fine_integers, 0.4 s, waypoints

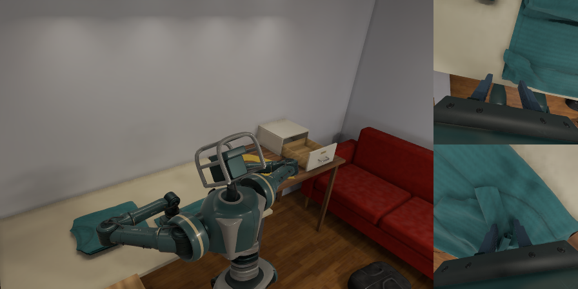R 340 -417 816, 0 0 -100, 68 -74 0, 34. L 297 98 873, 1 0 -100, -17 -99 0, 55. Base. Camera -593 745 1944, 61 -64 -46, -70 -71 5
33976,-41730,81554,-29262,-11377,-71,3424,29724,9794,87278,-31279,2611,-116,5540,0,0,0

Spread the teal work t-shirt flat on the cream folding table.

34002,-41753,80863,-29270,-11386,51,3424,29729,9792,87278,-31279,2610,-116,5540,1,-3,0
